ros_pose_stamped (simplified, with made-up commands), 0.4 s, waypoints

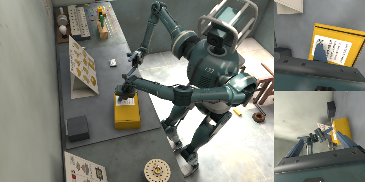R 352 -365 179, 84 54 3, 5 -2 -100, 110. L 503 -207 108, 21 -33 -92, -85 40 -34, 0. Base. Camera 862 592 1148, -34 -58 -74, -87 49 2
right_pose: {position: {x: 0.3519, y: -0.3649, z: 0.1795}, orientation: {x: -0.617, y: 0.319, z: -0.357, w: 0.624}}
right_gripper: {position: 0.1097}
left_pose: {position: {x: 0.5030, y: -0.2072, z: 0.1076}, orientation: {x: -0.509, y: 0.837, z: -0.200, w: 0.004}}
left_gripper: {position: 0.0000}
base: {forward: 0.0000, left: 0.0000, turn_left: 0.000}

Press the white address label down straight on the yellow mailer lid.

right_pose: {position: {x: 0.3515, y: -0.3643, z: 0.1797}, orientation: {x: -0.617, y: 0.317, z: -0.358, w: 0.625}}
left_pose: {position: {x: 0.5031, y: -0.2066, z: 0.0984}, orientation: {x: -0.509, y: 0.837, z: -0.203, w: 0.006}}
left_gripper: {position: 0.0002}
